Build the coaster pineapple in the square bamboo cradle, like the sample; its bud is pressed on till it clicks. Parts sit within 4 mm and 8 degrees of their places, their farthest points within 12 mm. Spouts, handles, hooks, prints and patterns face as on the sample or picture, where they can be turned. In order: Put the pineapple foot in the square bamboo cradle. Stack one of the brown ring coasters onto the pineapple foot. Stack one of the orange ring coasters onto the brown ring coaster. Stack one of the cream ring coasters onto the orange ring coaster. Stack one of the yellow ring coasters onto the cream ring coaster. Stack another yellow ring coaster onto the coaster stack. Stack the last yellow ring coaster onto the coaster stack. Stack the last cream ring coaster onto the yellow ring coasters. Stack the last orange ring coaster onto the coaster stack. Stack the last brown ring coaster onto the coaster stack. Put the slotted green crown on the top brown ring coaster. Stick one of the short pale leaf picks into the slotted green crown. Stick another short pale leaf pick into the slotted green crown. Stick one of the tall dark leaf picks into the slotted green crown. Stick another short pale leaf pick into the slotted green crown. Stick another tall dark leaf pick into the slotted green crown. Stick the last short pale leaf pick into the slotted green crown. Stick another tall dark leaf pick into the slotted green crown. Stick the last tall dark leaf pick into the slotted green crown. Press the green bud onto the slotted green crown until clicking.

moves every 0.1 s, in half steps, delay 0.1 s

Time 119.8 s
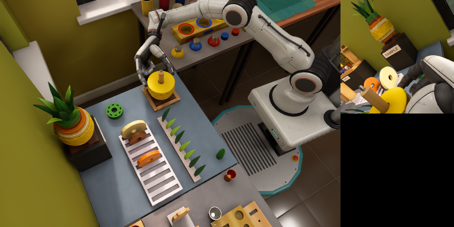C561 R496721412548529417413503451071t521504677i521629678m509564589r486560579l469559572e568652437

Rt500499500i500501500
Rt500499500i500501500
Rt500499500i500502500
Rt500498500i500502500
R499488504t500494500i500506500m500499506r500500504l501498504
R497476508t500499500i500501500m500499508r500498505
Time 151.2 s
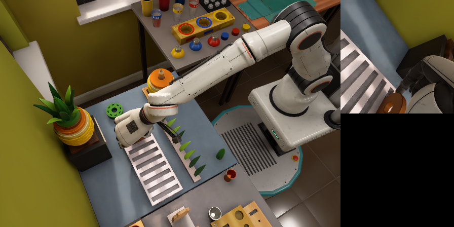C561 R476729348501593536414520452044t522521677i521611678m509562591r486559581l469559573e588614376

R513446542473506489500t501518498r500502499
R514450550468506486500t500517498i502482498
R514452550466506486500i502483498
R512452550466506486500t500516498
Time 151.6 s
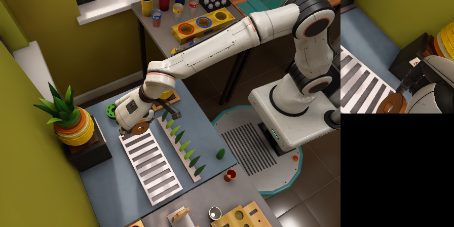C561 R479717355509598519414517452045t522522677i521612678m509564589r486561579l469559572e593610383

R514452550466506486500
R516452550466506484500
R515454552464506483500
R513458554464506485500
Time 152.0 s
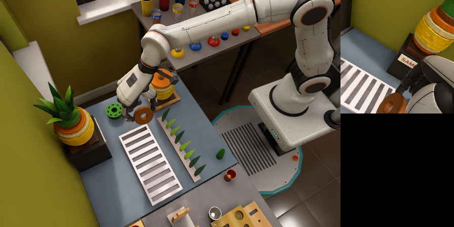C561 R483708364520598494414514452045t521522677i521612678m509564589r486561579l469559572e594608392

R515460554466504485500
R515464554466504484500
R515470556466504484500
R517476559466504484500
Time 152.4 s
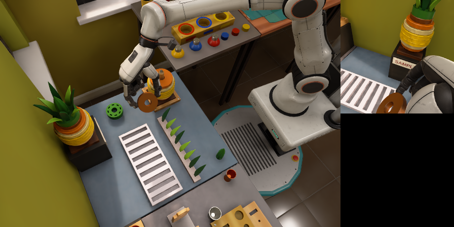C561 R487698375530589465413510452045t521522677i521612678m509564589r486561579l469559572e591610402

R516478561464504483500
R516482561464502483500
R516486561466502486500
R518490561466502486500
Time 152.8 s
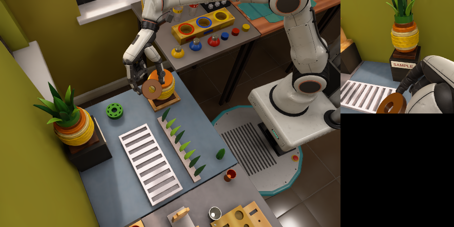C561 R490693385536576446413507452045t521522677i521612678m509564589r486561579l469559572e587614409

R518494563464500483500
R518500565464500483500
R518504565466500484500
R516504561468500484500
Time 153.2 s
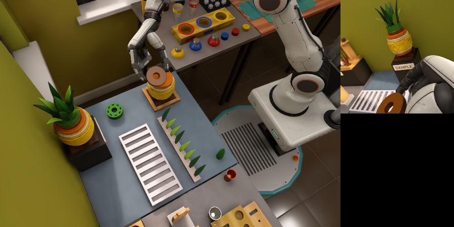C561 R493691397542555428413503452045t521522677i521612678m509564589r486561579l469559572e582622420

R515506554470500486500
R513506542477500489500
R509504525485498492500
R507500511492498497500
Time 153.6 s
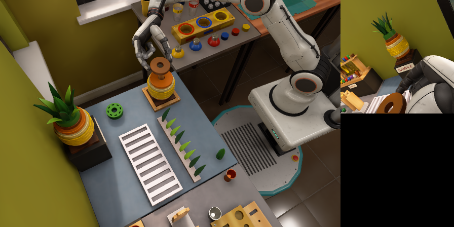C561 R496691408545535418412501452045t521522677i521612678m509564589r486561579l469559572e577632429

hold
hold
hold
hold
hold
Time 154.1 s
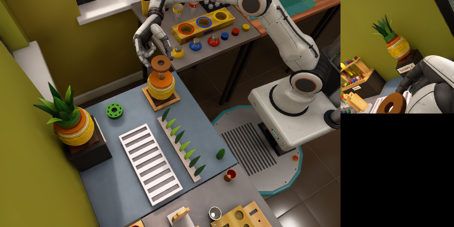C561 R497691410546531417413501451045t521522677i521612678m509564589r486561579l469559572e576634431

hold
hold
R504498497
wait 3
R502508498500500498500
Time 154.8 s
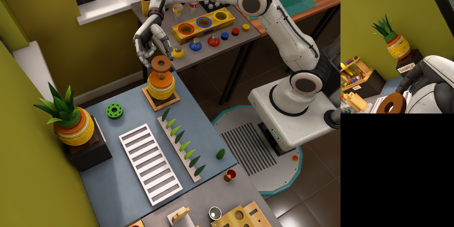C561 R497691410546531417413501451045t521522677i521612678m509564589r486561579l469559572e576634431

R502518498
R502528500
R502532500498500500500
R502532498
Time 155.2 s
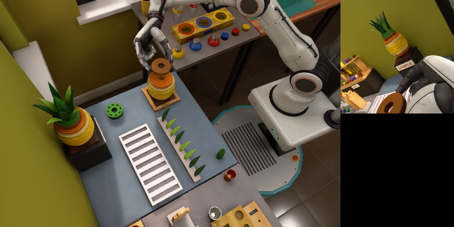C561 R497697410547530417413502451045t521522677i521612678m509564589r486561579l469559572e574637432

R502528498
R502524498502500500500
R502526498
R504526499502500500500
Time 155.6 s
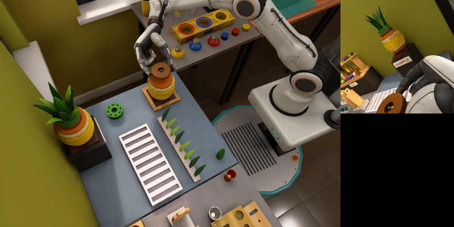C561 R497702410547530417413502451045t521522677i521612678m509564589r486561579l469559572e573639432

R504526499504500502500
R502524500
R502520498
R502510498
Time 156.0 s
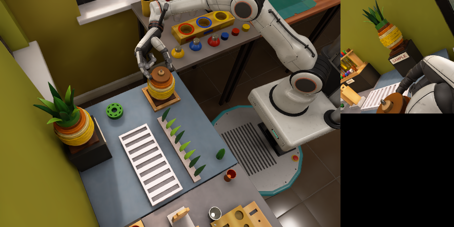C561 R497708410547532418413502451045t521522677i521612678m509564589r486561579l469559572e572641433

hold
hold
R502500498t500508499i501491499
Rt501500500i501500500
Rt500499500i500501500
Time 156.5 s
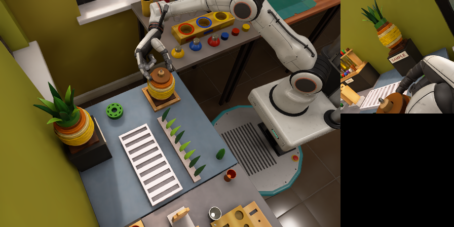C561 R497709410547532418413502451045t521521677i521612678m509564589r486561579l469559572e572642433

Rt500499500i500502500
Rt499498500i499502500
R502498500t499497500i499502500
R499488506t499490500i499508500m500499506r500500504l501498505
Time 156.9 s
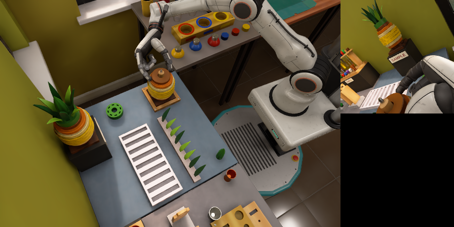C561 R497709410547532418413502451049t522519677i521615678m509564589r486561579l469559572e572642433

R496478512502500500500t499494500i500505500m500499508r500499505
R492472515508502503500t500495500i500506500m500500508l500499503
R484470514515502508500i501501500m500500508r500496506l501498506
R472468511524502515500t501500500m500499507r500497506
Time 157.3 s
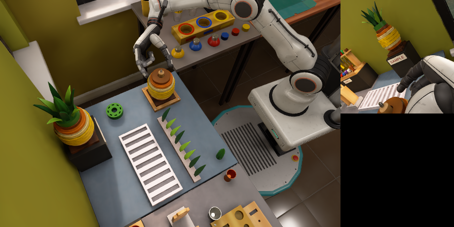C561 R495705413546536419412502452060t521512677i521622678m509563598r486559585l469557577e572641433

R459470505530504518500i500499500m500499505r500500503l501499506
R440466492532506518500m500500503r500500503
R426466480534506518500r500500503l500500502
R425476468536504519500m500500501
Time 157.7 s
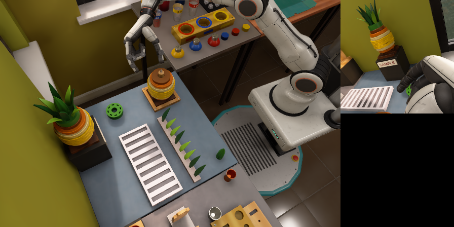C561 R483700414538558428411502455059t521512677i521621678m509562605r486557591l470555584e574636430

R434496461536506519500r500500502l500500501
R443514454536506519500
R454526454536506519500
R460538451536506519500
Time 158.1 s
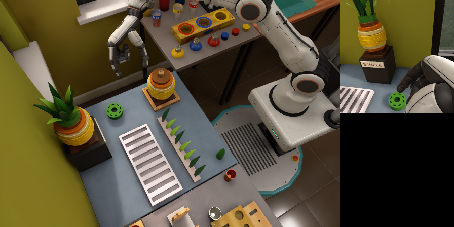C561 R469702407528579445410503457058t522512677i521621678m509562605r486557593l469555585e572633422

R464544449536506519500
R468548448536506519500
R473554446536506519500
R475556446536506519500
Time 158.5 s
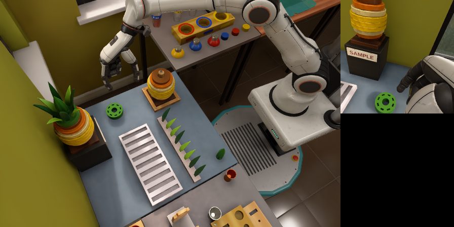C561 R460713397516593467408502461058t522512677i521621678m509562605r486557593l469555585e574627411

R475558446536506517500
R476556451534504516500
R480550455532504514500
R486536466523504511500
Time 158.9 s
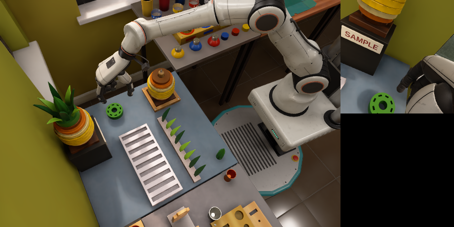C561 R453726388505599491407502464058t522512677i521621678m509562605r486557593l469555585e575624401

R493522477515502508500
R499510490
hold
R502498500
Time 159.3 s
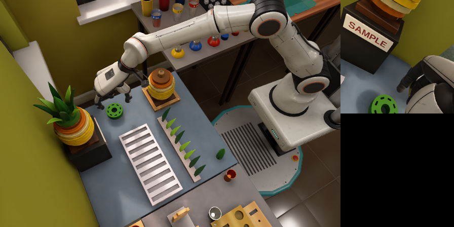C561 R451730385501600500406501466058t522512677i521621678m509562605r486557593l469555585e574624396

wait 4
R502500502
hold
hold
hold
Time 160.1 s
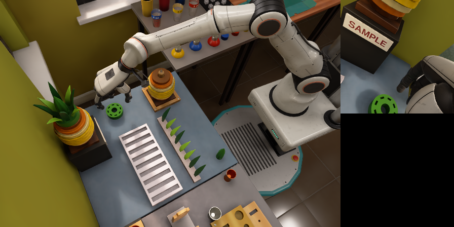C561 R451730385501600500406501466058t522512677i521621678m509562605r486557593l469555585e574624396

R500504498
R497514496
R493528491502502500500
R493536491t500502500i500498500
R495538493t500504500i500496500
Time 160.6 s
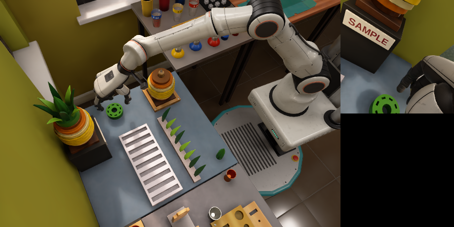C561 R449735384501600501406501466058t522512677i521621678m509562605r486557593l469555585e571627395

R499532496500500502500i500496500
R500526498t499504500i500495500
R502518500i500495500
R502508500t500504500i500495500
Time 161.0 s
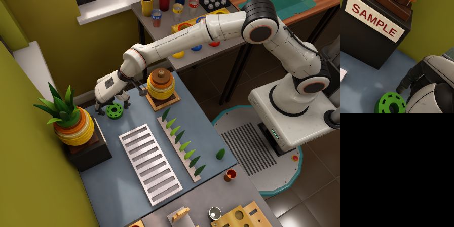C561 R449741383501600501406501466052t521516677i521616678m509562605r486557593l469555585e570629395

Ri500495500
Rt500504500i500495500
R502498500t500504500i500495500
Rt500504500i500495500
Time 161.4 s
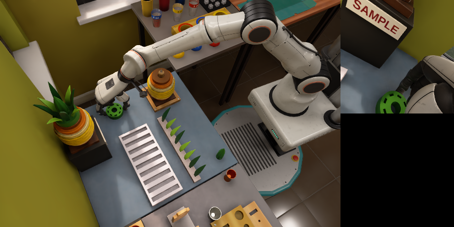C561 R449742383500600501406501466043t521521677i521609678m509562605r486557593l469555585e569629395

Rt501506499i501494499
Rt501519497i502481497m500500496r500501497l501501497
Rt502532493i504468492m500499495r500500496l501501496
Rt502536492i504464491m500500495r500500496
Rt502537492i504462490m500500495r500500496l501501496
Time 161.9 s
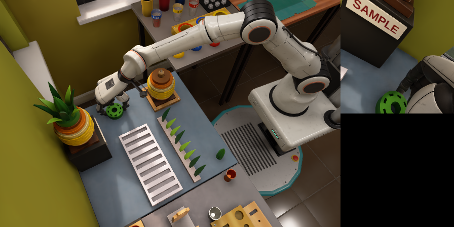C561 R449742383500600501406501466039t522523676i522607678m509561601r486557590l470556581e569629395

R502496500m500500496r500500496
R502486500m500500496r500501496l501501497
R502470500t503538491m500500496r499501496l500501497
R504448501m500500496r499501496l500501497
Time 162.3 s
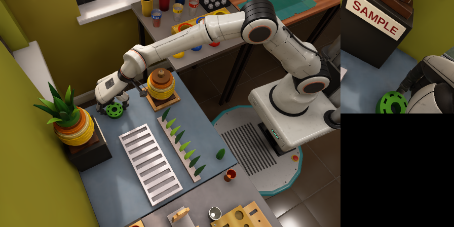C561 R449741383500600501406501466040t521523677i520606678m509562595r486558585l470558577e569629395

R508428501500498500500m500500496r499501496l500501497
R512410504500494500500m500501497l500501497
R513398506500494500500
R521394509500494500500m500502498r500502498
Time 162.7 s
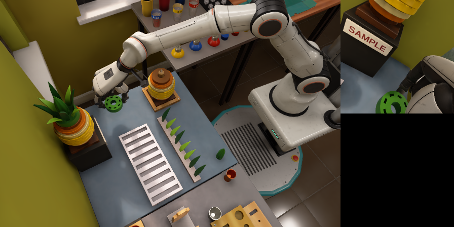C561 R450722384500600501407500464040t521523677i520607678m509563590r486559581l469559573e577621396

R528396514500492498500
R542402521500492498500
R553410529500492498500
R566422537500492498500
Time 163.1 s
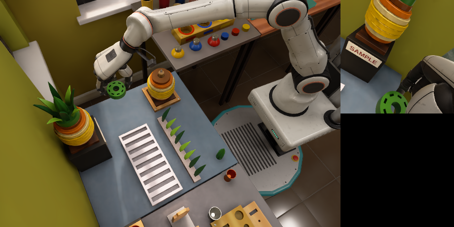C561 R457704387499600501409500460041t521523677i520607678m509564589r486560579l469559573e584615397

R577438544500492498500
R586456549498492498500
R588470552498494498500
R584484549501494496500
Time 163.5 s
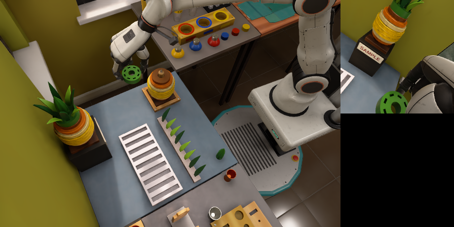C561 R474692397499600501411499454041t521523677i520607678m509564589r486560579l469559573e599606399

R573492544501494496500
R554498533
R536500521
R517500508501498496500
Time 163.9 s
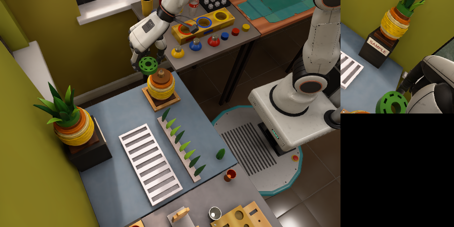C561 R488690405499600501412500452041t521523677i520607678m509564589r486560579l469559573e612601400

hold
hold
hold
hold
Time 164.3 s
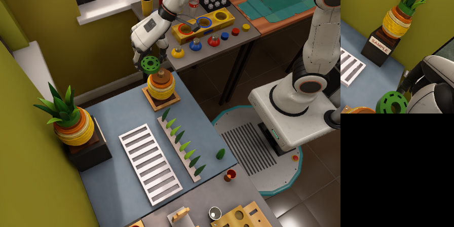C561 R489690406500600501413501451041t521523677i520607678m509564589r486560579l469559573e612601400

R514502500
R528504502t502537491r500501500
R544506504
R550510502498500498500
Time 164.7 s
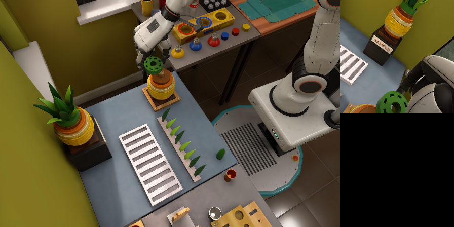C561 R494692406500600501413501451041t521523676i520607678m509564589r486561580l469559573e616600399

R538516503
R518520500
R506524499
R504526501500498498500
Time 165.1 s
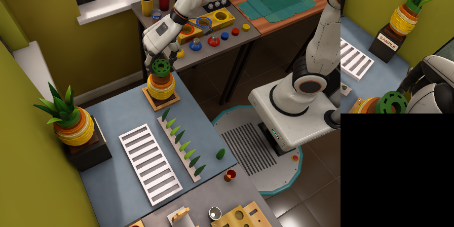C561 R499695406501600500413501451041t521523676i520607678m509564589r486561580l469559573e619599399

R502526500
R500522500
R502522498
R502518500
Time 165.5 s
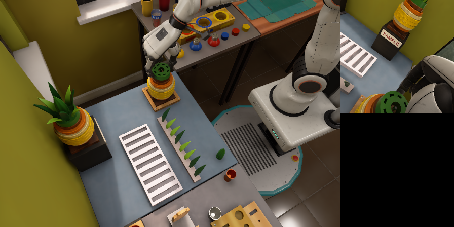C561 R499702406502600500413502450041t521523676i520607678m509564589r486561580l469559573e616600400

R502510500
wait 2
R502500500t501528495i504471494
Rt500510499i501490499
Rt500499500i500501500
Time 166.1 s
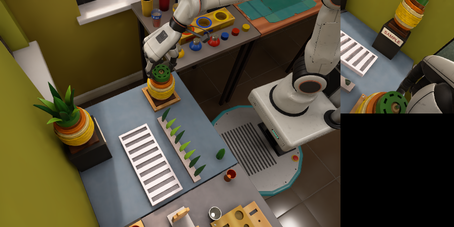C561 R499703406502600500413502450041t521523676i521607678m509564589r486561580l469559573e616600400

Rt500499500i500501500
Rt500499500i500501500
R500498500t500498500i500502500
R500486498t500495500i500505500m500499503r500499502l500499502
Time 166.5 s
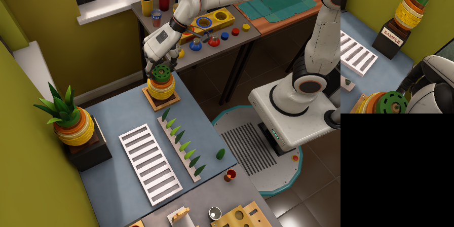C561 R499703406502600500413502450045t521521677i520609678m509564589r486561580l469559573e616600400

R502472498t501492500i501510500m500499508r500498506l500500504
R502456498502504500500t501495500i501507500m500497510r500498505l501497507
R503450494502510500500t501506500i501495500m500499513r500498511l501497510
R506460487502522498500t500514500i500488500
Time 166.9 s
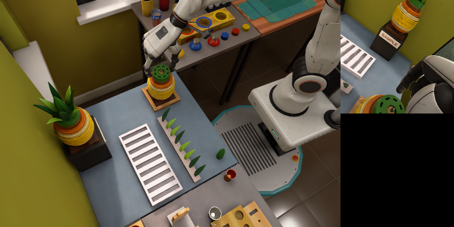C561 R499696405502600501411502454052t522516677i521616678m509561601r486558588l469556581e619599398

R506474483504532497500t500513500i500488500
R507482479507534495500t500511500i500488500
R507486477507536495500t500509500i500495500
R509488477507538495500t500502500i500495500
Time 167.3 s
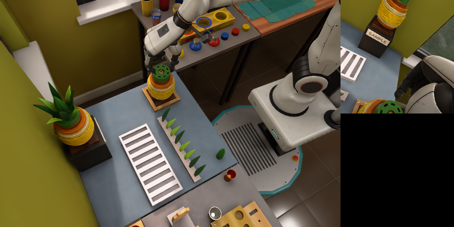C561 R501691401506600504403507478028t522532677i522601678m509562606r486557593l469556585e626598395

R509488479505536495500t500503500i500496500
R509490479505536495500t500503499i500496499m500500499
R509492479505538495500t501513497i501488497m500500496r500500497l501500497
R511494479505538495500t500501500i500499500m499500500r500500501l501500500
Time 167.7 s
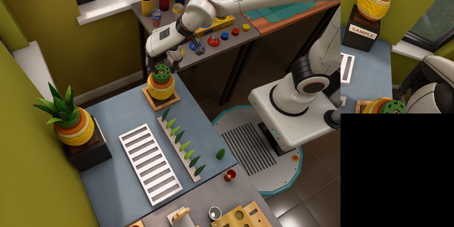C561 R503689397511599505401510506019t522538676i522595677m509562604r486557592l470556584e629597394

R513498479503536492500t500505499i500494499m500500499r500500499l500500499
R512500481503536492500t499495501i499505501m500500502r500500502l500500501
R512502481503538492500
R515504480501536492500i499504501
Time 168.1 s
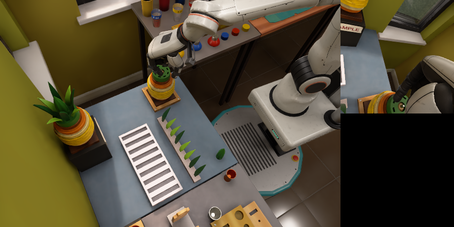C561 R505689393515599503406514531019t522538676i522595677m509561604r486557593l470556584e628597393

R517506480501536490500t500499501
R516508482501538490500
R516510482499536492500
R516510482499536492500
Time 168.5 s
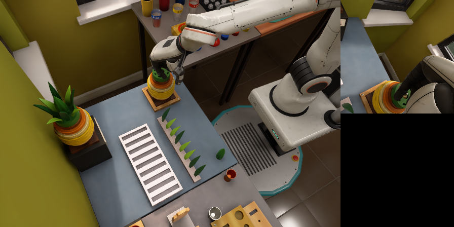C561 R508690389521598498419518556022t521536677i522597678m509562605r486557594l470556584e625598391

R516510482499536490500
R516510484497536490500
R516512484497536492500
R516514486497536492500
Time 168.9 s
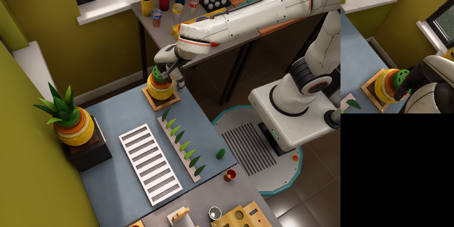C561 R512692384524596490441523578022t521536677i522597678m509562605r486557594l470556584e618599389

R514516488495536491500
R511516489495536493500
R511516489495536493500
R511518489495536493500
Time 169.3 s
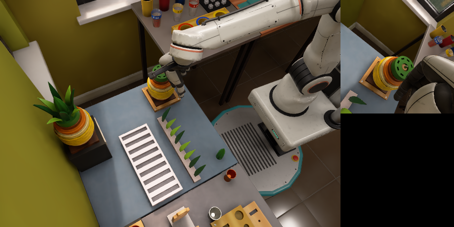C561 R514696381524595479466528590022t521536677i522597678m509562605r486557594l470556584e613600388

R511520491495536493500
R509520491495536493500
R509522493495536495500
R509524495493536495500
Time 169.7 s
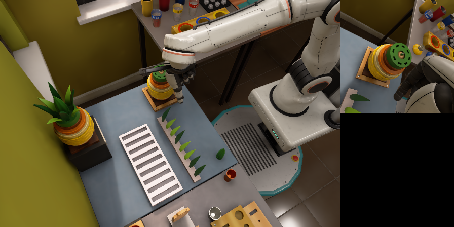C561 R516701378520593470493532594022t521536677i522597678m509562605r486557594l470556584e608602387

R509526495493536495500
R507526495492536497500
R507526495492536497500
R506526497492536497500
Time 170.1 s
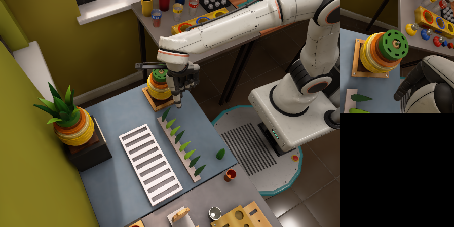C561 R517707376512591460521537590022t521536677i522597678m509562605r486557594l470556584e604604387

R506524497494536499500
R509524495494536499500
R511526493492538499500
R509526495492538501500
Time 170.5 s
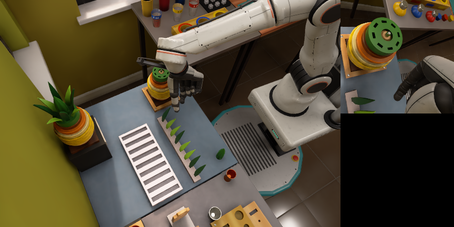C561 R518712375502589454542541581022t521536677i522597678m509562605r486557594l470556584e603604388

R509526495492536501500
R509526493492536501500
R509526493494536501500
R509524495494536503500
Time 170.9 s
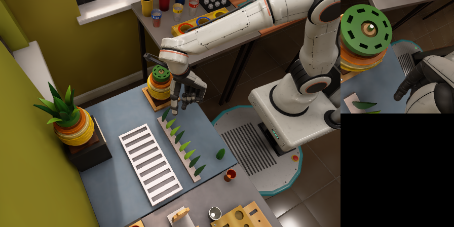C561 R518718373488586451563545563022t521536677i522597678m509562605r486557594l470556584e603604390

R509524493494536503500
R509522493494534503500
R509520493496530503500
R506514497496520503500
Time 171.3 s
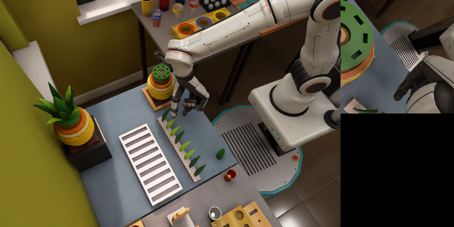C561 R519723371472583452576549543022t521536677i522597678m509562605r486557594l470556584e605603390

R504508499498512502500
hold
R504500499
hold
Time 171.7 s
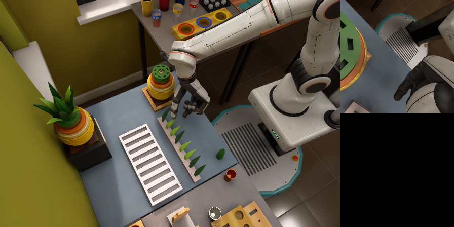C561 R519725371468583454578551536022t521536677i522597678m509562605r486557594l470556584e606603391

R502498500
hold
hold
R494504497
R489510495t500504500i500498500
